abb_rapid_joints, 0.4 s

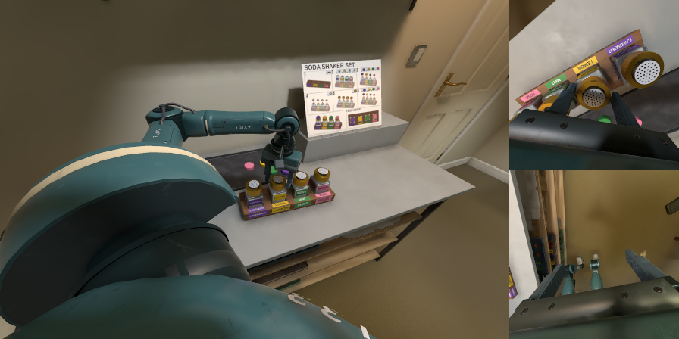R joints 114 39 -101 82 -72 97 -137, 516 -220 280, 0 0 -100, 0 -100 0, 110. L joints 67 75 -69 115 -96 92 66, 387 355 113, -1 1 -100, -46 89 1, 64. Torso joints 371. Base. Head 54 40. Camera 79 69 509, 45 62 -64, 81 -59 0
T_ROB_R: MoveAbsJ [113.7,38.6,-100.5,81.8,-72.4,97.0,-137.4], vmax, fine, tool0;
T_ROB_R: g_MoveTo 110.0;
T_ROB_L: MoveAbsJ [67.1,75.2,-68.8,114.7,-95.5,92.4,65.6], vmax, fine, tool0;
T_ROB_L: g_MoveTo 63.6;
Set_torso [371.2];
Set_base [0.0,0.0,0.0];
Set_head [53.7,39.9];

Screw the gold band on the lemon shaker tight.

T_ROB_L: MoveAbsJ [65.5,75.2,-67.1,114.9,-95.9,92.5,104.8], vmax, fine, tool0;
T_ROB_L: g_MoveTo 39.6;
Set_head [53.5,39.9];
